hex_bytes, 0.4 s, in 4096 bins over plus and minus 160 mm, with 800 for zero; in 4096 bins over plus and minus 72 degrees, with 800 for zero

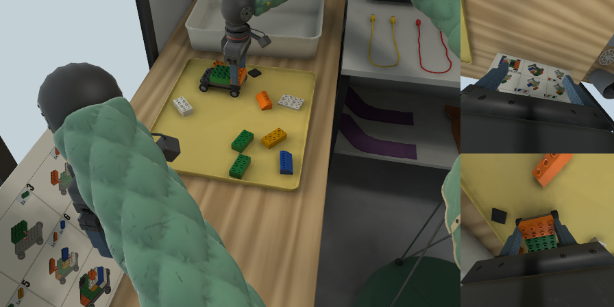R 4 722 1010, 0 100 0, -31 0 -95, 62. L -170 492 349, 0 100 0, -20 0 -98, 110. Camera 780, -2 73 69, 100 3 0

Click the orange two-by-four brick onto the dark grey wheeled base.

8067FB8958008008008AE8058017FC800800800000
